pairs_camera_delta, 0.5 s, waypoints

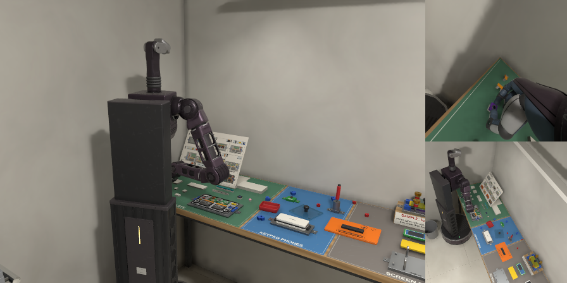R -266 283 1794, -4 96 29, -83 -19 52, 4, tips 15 26 90, 16 49 91, 5 36 55, -8 34 50, -17 34 45. Base. Camera 754, 1 -96 -27

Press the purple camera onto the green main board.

position x=+49 y=-21 z=-19 rotation rx=-0.2 ry=-8.1 rz=-1.9 grip=-4 thumb thumb_x=+0 thumb_y=+4 thumb_z=-2 index index_x=+1 index_y=-7 index_z=-3 middle middle_x=+0 middle_y=+1 middle_z=-1 ring ring_x=+0 ring_y=+1 ring_z=-2 little little_x=+0 little_y=+0 little_z=-2 | base forward=+0 left=+0 turn_left=+0.0
